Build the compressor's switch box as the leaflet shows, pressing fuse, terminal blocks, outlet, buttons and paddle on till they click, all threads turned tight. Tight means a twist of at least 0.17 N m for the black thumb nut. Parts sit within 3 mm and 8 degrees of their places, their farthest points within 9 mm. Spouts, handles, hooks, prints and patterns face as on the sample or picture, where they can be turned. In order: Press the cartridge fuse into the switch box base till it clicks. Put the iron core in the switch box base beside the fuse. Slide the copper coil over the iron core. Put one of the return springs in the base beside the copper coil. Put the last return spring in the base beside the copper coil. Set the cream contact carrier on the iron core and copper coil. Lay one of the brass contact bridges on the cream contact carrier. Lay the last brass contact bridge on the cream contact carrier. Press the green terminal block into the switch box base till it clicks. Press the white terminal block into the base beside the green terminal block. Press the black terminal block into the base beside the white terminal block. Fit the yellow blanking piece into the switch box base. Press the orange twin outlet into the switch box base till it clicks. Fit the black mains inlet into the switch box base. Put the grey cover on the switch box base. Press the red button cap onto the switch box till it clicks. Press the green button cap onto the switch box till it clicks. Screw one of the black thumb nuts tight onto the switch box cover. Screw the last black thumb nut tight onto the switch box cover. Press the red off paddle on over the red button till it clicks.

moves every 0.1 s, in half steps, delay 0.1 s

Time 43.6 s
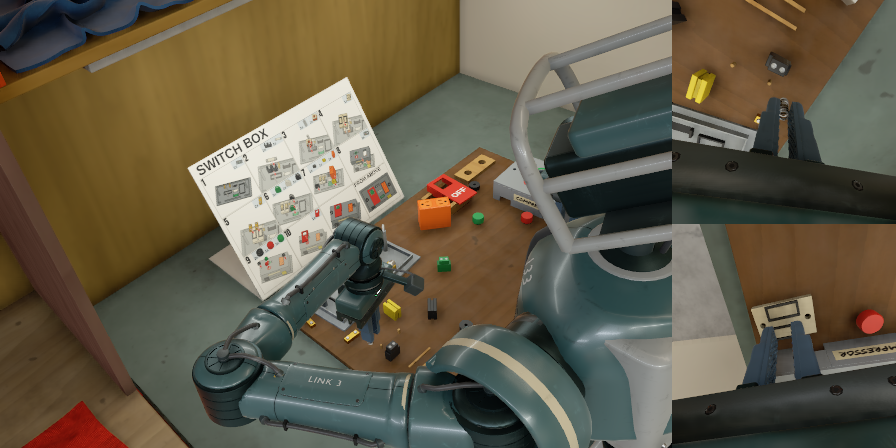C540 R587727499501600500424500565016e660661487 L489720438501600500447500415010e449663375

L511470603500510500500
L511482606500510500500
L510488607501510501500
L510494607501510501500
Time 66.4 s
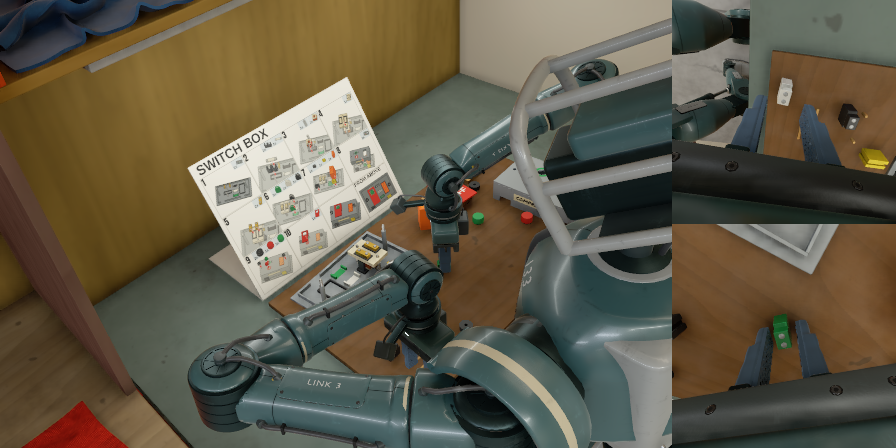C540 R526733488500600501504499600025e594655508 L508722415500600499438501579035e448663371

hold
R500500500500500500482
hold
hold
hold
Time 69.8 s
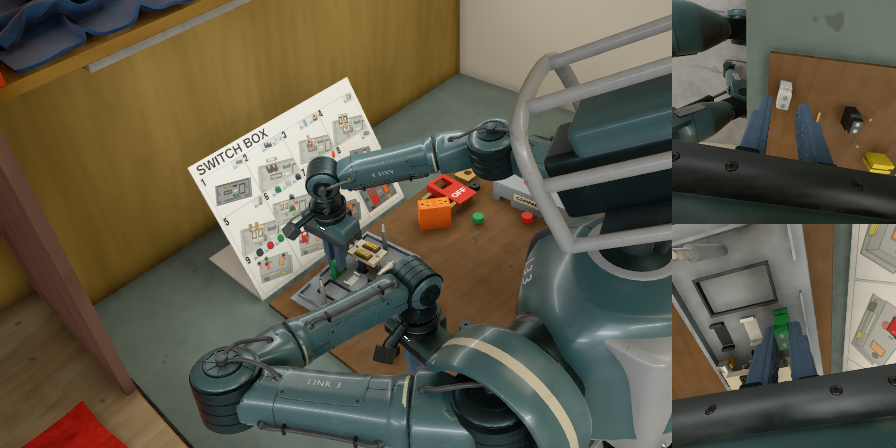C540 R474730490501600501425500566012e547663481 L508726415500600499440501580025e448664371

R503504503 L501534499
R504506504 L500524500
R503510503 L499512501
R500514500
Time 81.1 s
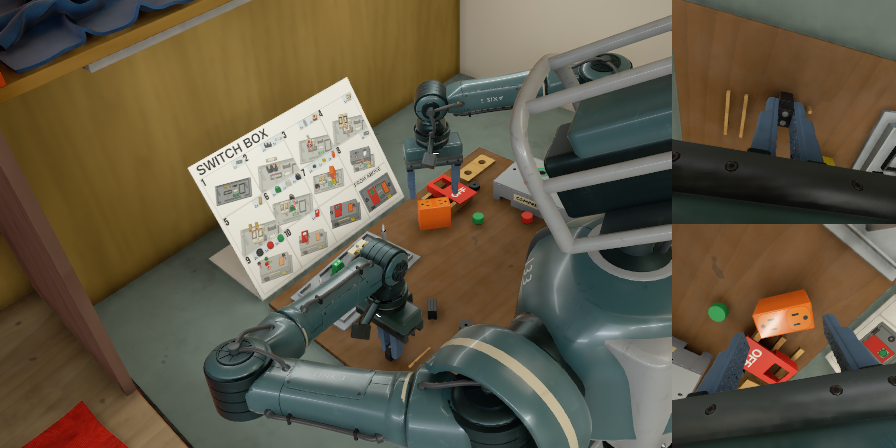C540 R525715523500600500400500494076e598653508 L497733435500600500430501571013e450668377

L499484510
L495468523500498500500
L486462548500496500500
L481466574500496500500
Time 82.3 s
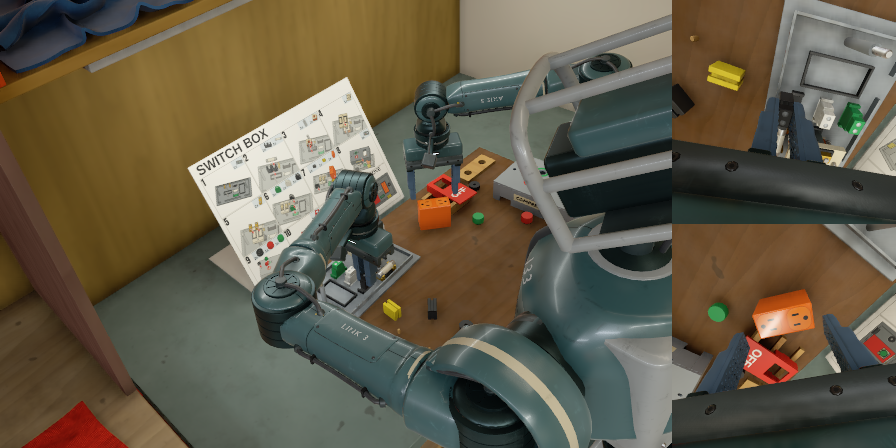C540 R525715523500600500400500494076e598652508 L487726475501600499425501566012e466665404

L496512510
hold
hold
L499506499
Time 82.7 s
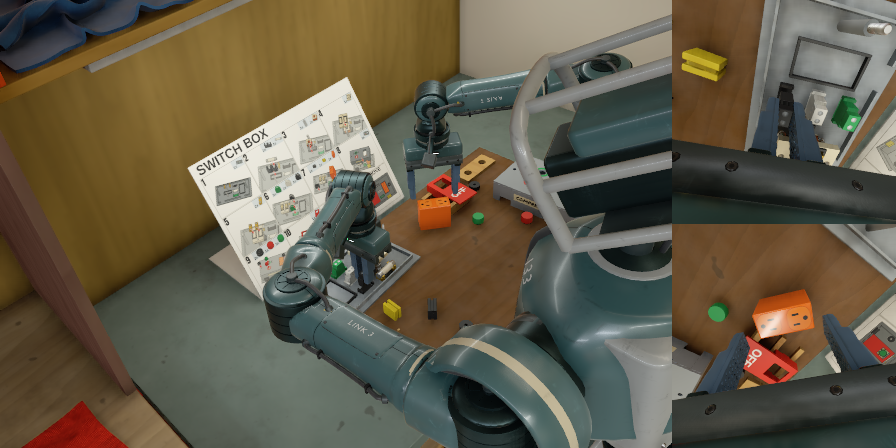C540 R525715523500600500400500494076e598652508 L487728477501600500425501566012e467666405

L499512499
L499510499
L500506500
L503504503
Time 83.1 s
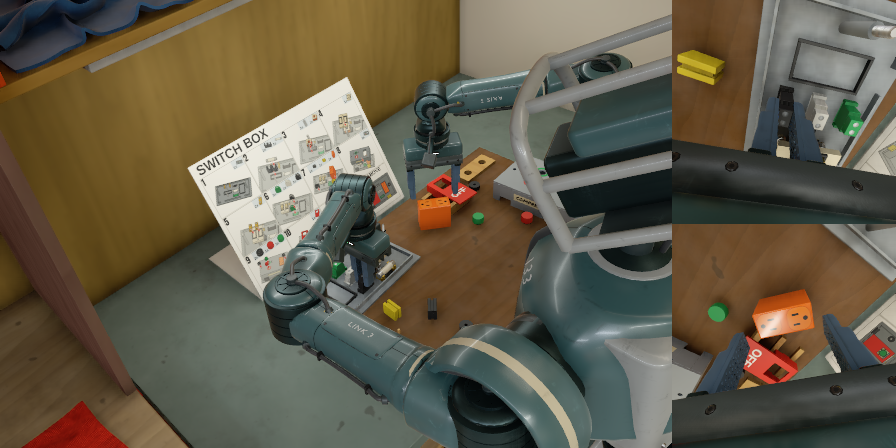C540 R525715523500600500400500494076e598652508 L486730477501600500425501566012e467667405

L504504504
L501510501
L500514500501500499500
L499520499
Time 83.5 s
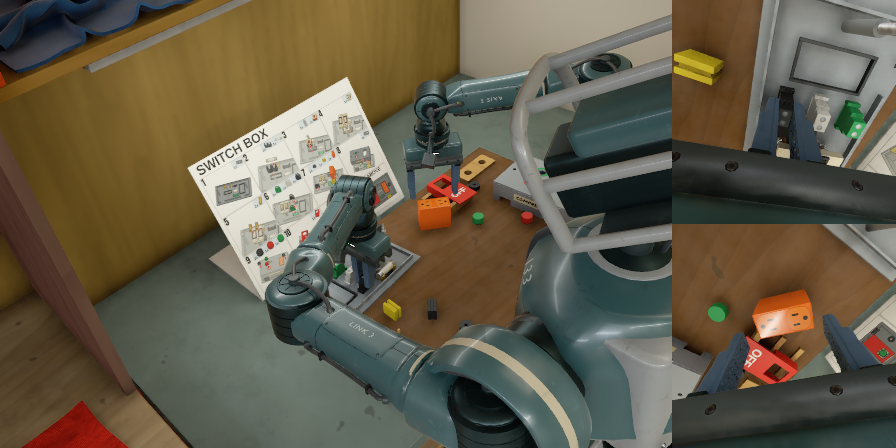C540 R525715523500600500400500494076e598652508 L487731477501600499425501566012e467667405

L499528499
L499540499
L500548500
L500550500
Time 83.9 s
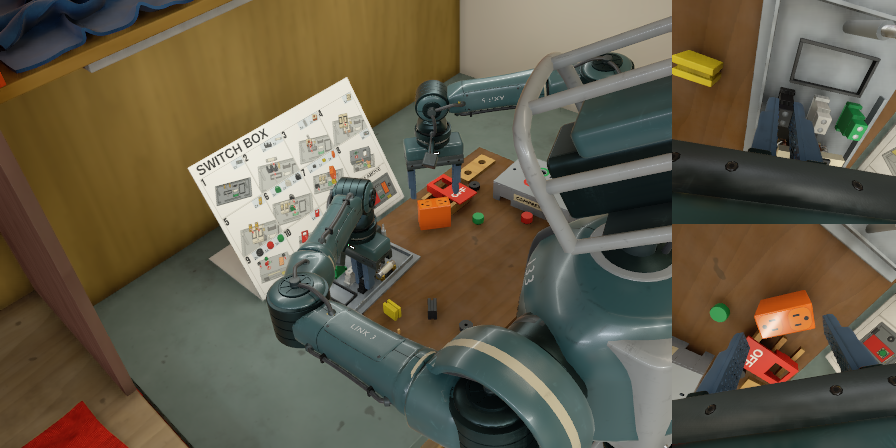C540 R526715522500600501400500494076e598652508 L487731477501600500425501566012e467668405

L500548500
L500536500
L500524500
L500512500
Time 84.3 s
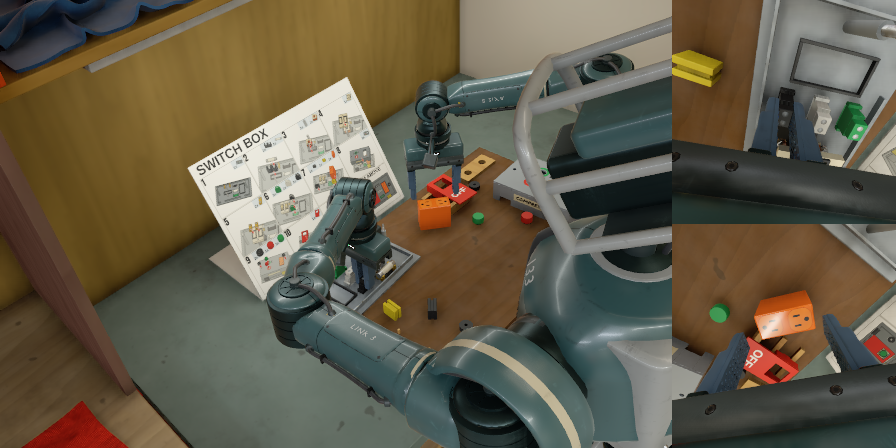C540 R525715523500600501400500494076e598653508 L487731477501600500425501566012e467668405

L500504500
L500502500
hold
hold
hold
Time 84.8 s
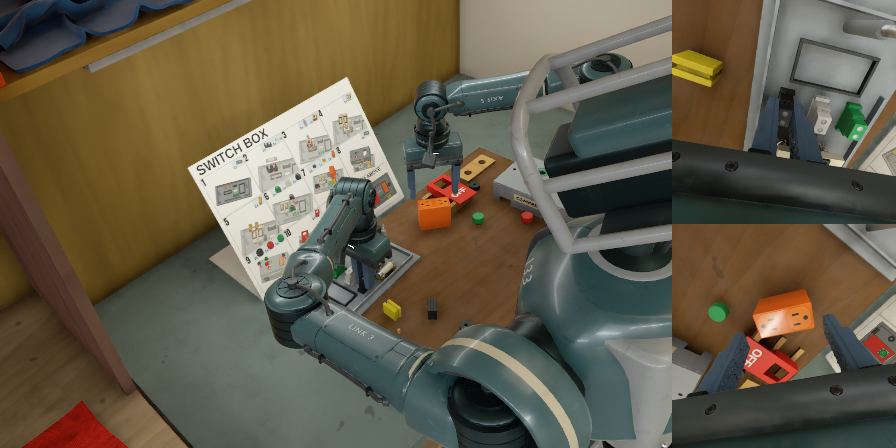C540 R525715523500600500400500494076e598653508 L487731477501600500425501566012e467668405

L500502500500500500518
hold
hold
hold
L500496500
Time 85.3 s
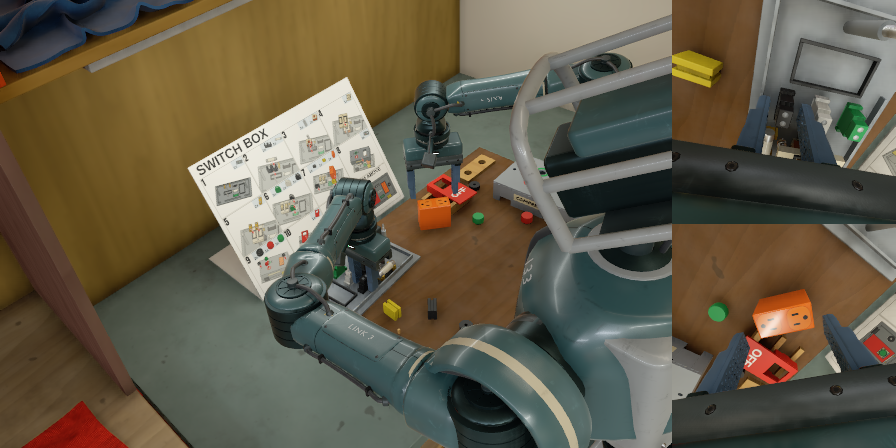C540 R525715523500600500400500494076e598652508 L487732477501600500425501566030e467669405

L500478500
L500460500
L504458493500502500500e493474496
L511468483500504500500e487474487
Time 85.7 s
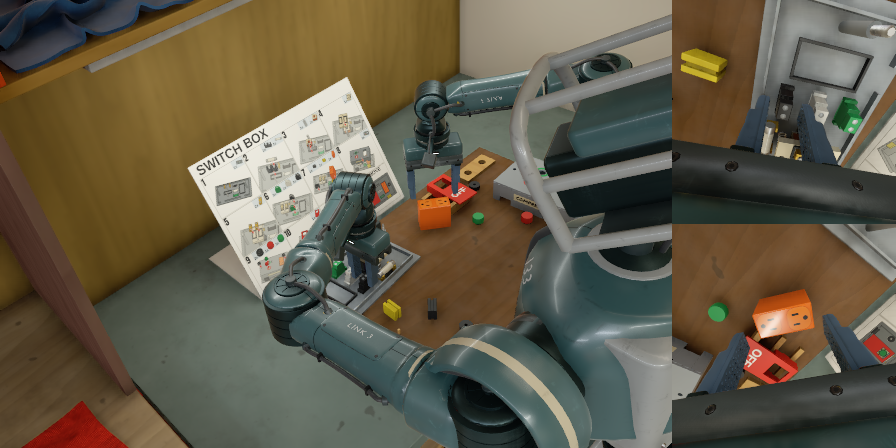C540 R525715523500600500400500494076e598652508 L487727477501600500425501566030e467666405

L525480463500508500500
L537490444499512499500
L542496440499514499500
L538502447500512500500
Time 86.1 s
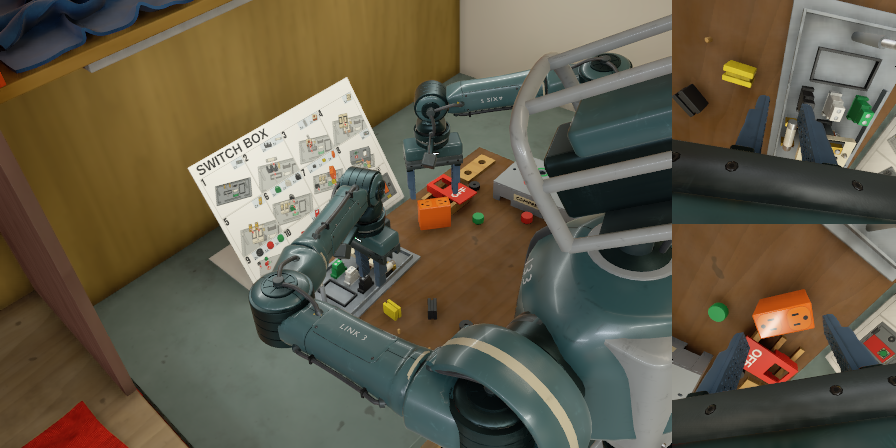C540 R525715523500600500400500494076e598653508 L492722469501600500429501570030e462663400

L528508460500508500500
L517510474499506499500
L508508489
hold
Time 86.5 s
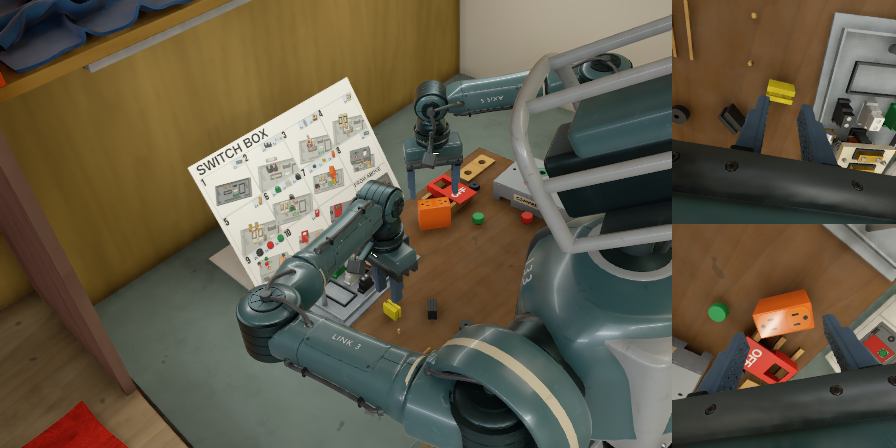C540 R525715523500600500400500494076e598652508 L498723460501600500434501576030e459664396

hold
hold
L500512500500500500513
L501524499
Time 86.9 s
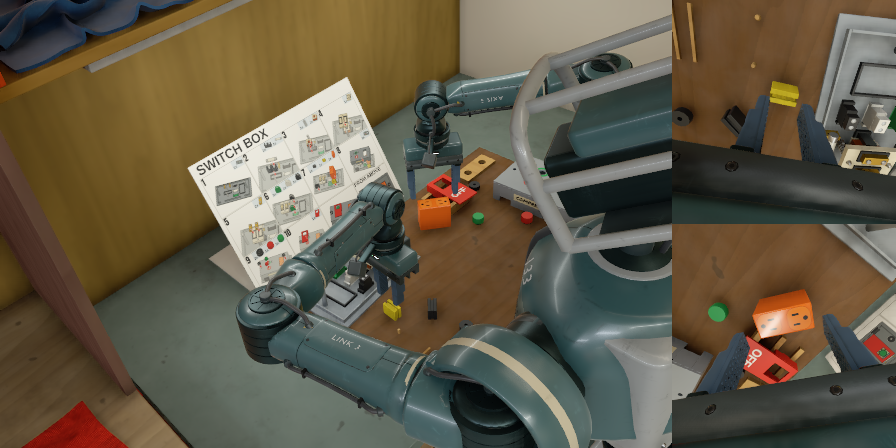C540 R525715523500600500400500494076e598652508 L498724460501600500434501576030e459664396

L501532499
L500536500
L500530500
L500520500
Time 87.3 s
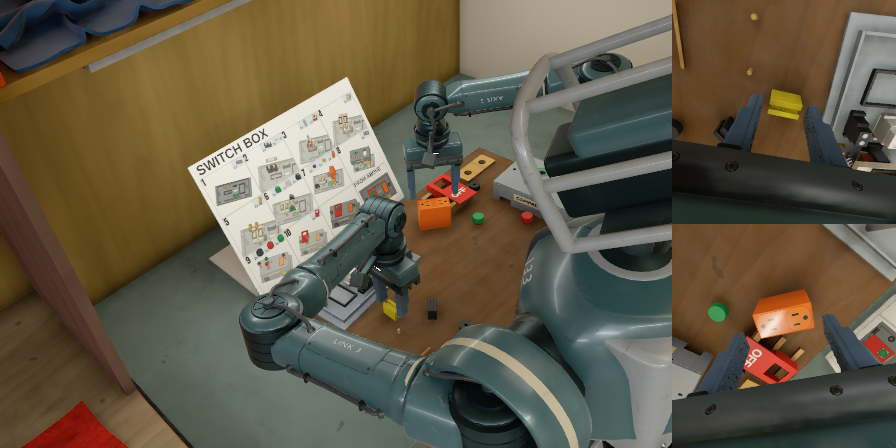C540 R525715523500600500400500494076e598652508 L499731459501600499434501576043e460668396

L500512500
hold
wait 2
L500500500500500500484
hold
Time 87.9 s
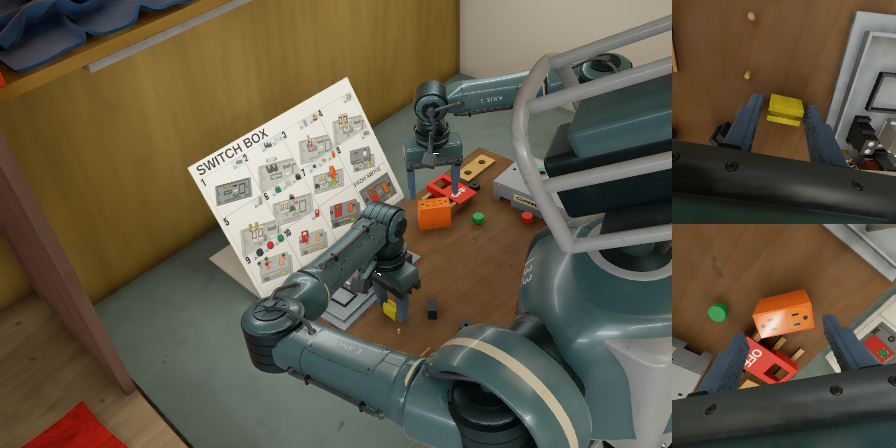C540 R525715523500600500400500494076e598652508 L499733459501600499434501575043e460669396

hold
hold
hold
hold
L500490500500500500494e500486503
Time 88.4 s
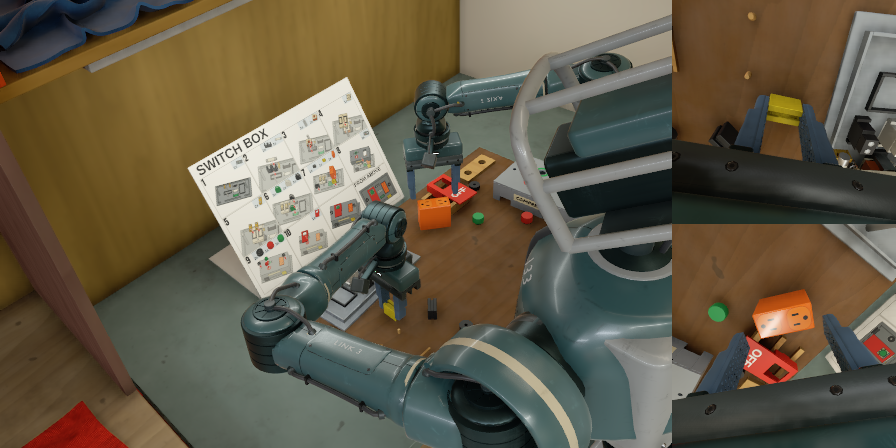C540 R525715523500600500400500494076e598652508 L499733459501600499434501576031e460669396

L500472500
L493462504500492500500
L485466510500480500500
L473474519500466500500
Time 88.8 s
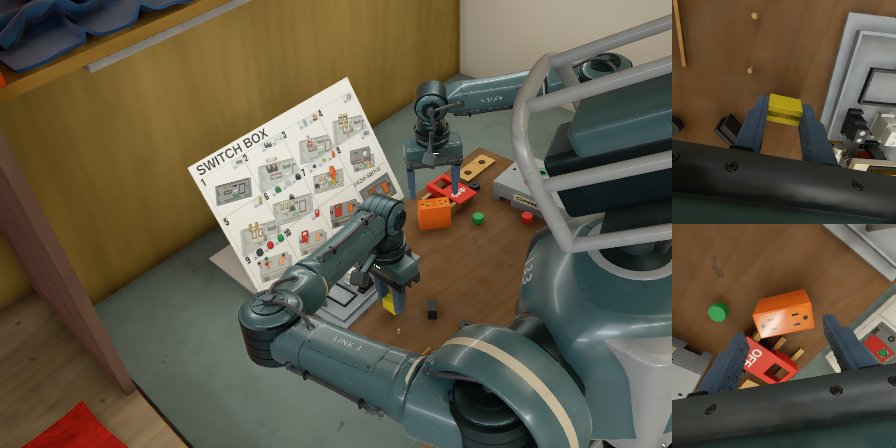C540 R525715523500600500400500494076e598652508 L498728460501600500433501574031e459666396

L464480526500452500500
L456486527500444500500
L455490529500442500500
L455492532500440500500
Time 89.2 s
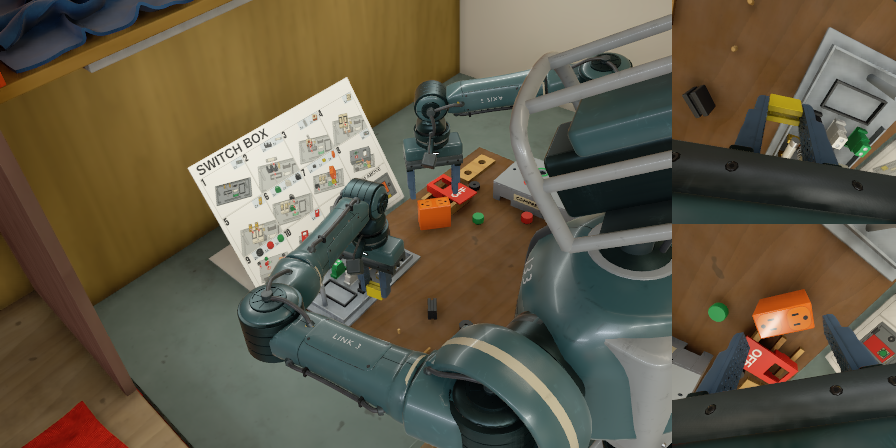C540 R525715523500600500400500494076e598652508 L491723465501600500412501547031e460664396

L455496532500440500500e510494515
L455498529501442501500e509492514
L454500530501440501500
L455502529500440500500
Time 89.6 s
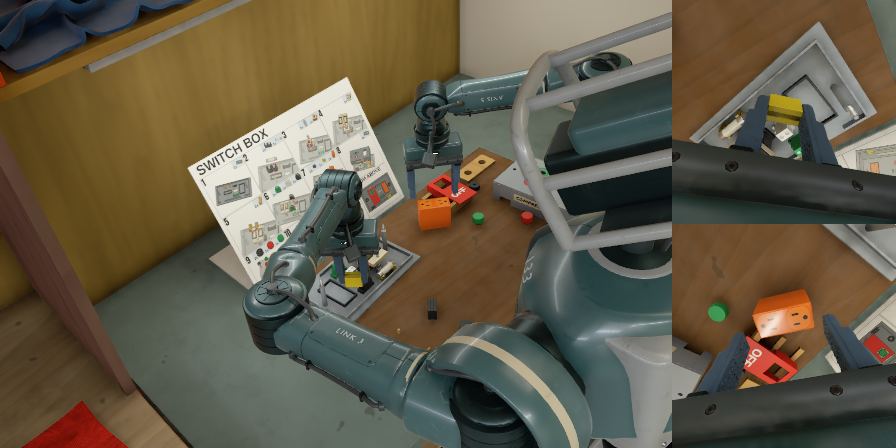C540 R525715523500600500400500494076e598652508 L480722472501600500400501503031e462663399

L454502530500440500500
L455506532499442501500
L457508530499442501500
L459510527501446501500
